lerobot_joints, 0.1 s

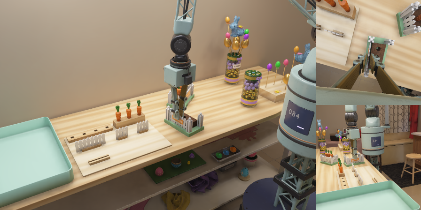R joints 35 47 127 2 6 43, 518 -344 843, 0 0 -100, -98 -18 0, 16. Torso joints 203. Base. Camera 1193 645 1543, -43 -76 -48, -87 50 0
{"j1.pos": 35.3, "j2.pos": 46.6, "j3.pos": 127.4, "j4.pos": 1.5, "j5.pos": 5.8, "j6.pos": 43.1, "grip.pos": 9, "t1.pos": 203.2, "forward.pos": 0.0, "left.pos": 0.0, "turn_left.pos": 0.0}

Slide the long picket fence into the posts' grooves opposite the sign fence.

{"j1.pos": 34.7, "j2.pos": 43.9, "j3.pos": 126.2, "j4.pos": 0.9, "j5.pos": 9.8, "j6.pos": 41.9, "grip.pos": 9, "t1.pos": 203.4, "forward.pos": 0.1, "left.pos": 0.0, "turn_left.pos": 0.0}
